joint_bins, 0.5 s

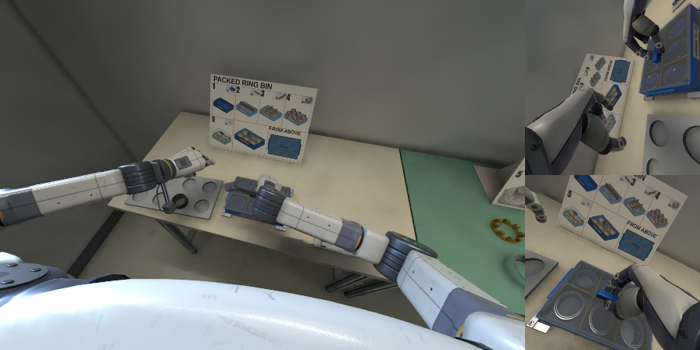R joints 37 12 -76 103 0 -84 91, 465 81 64, 8 25 -96, 99 -13 5, 9, tips 15 34 124, 24 58 125, 6 59 124, -11 43 56, -22 42 51. L joints 28 76 -60 119 13 -17 25, 500 278 129, 53 6 -85, -55 78 -29, 39, tips 15 -10 124, 15 -84 125, 7 -44 74, -10 -40 66, -21 -40 59. Torso joints 830. Base. Head 9 54. Camera 119 10 672, 58 9 -81, 16 -99 0

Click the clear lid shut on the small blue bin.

128 128 127 127 127 129 129 0 128 128 128 128 129 128 128 128 128 128 128 128 128 128 128 129 128 127 128 129 128 127 104 128 128 128 128 128 128 128 128 128 128 128 128 128 128 128 128 128 128 128 128 128
